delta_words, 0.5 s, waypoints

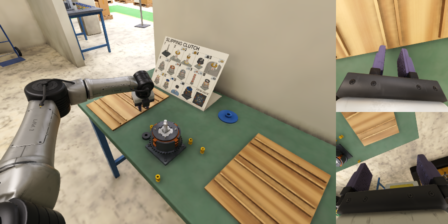R 320 177 109, 0 100 0, 51 0 -86, 94. L -126 517 648, -13 95 29, 90 0 43, 28. Base. Camera 569, 0 65 76, 100 0 0

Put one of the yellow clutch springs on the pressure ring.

L right 51 up 3 near 118 tipnear 18 cw 31 tipright 3 B500500500
